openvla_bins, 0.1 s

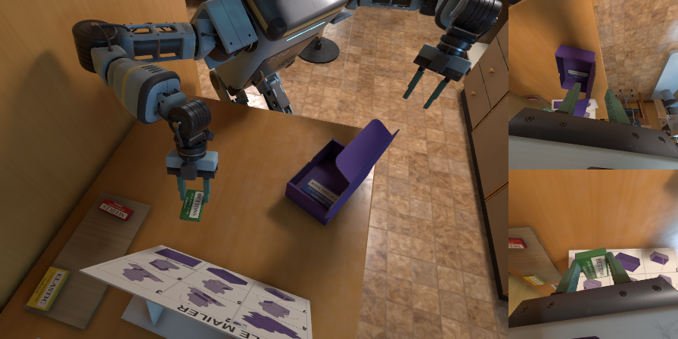R -149 66 730, -6 85 53, 100 9 -4, 48. L 426 -184 755, -32 79 52, 73 56 -40, 45. Base. Camera 1544, 1 -57 -82

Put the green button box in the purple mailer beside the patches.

153 127 132 129 122 120 90 128 128 128 128 128 128 105 128 128 128
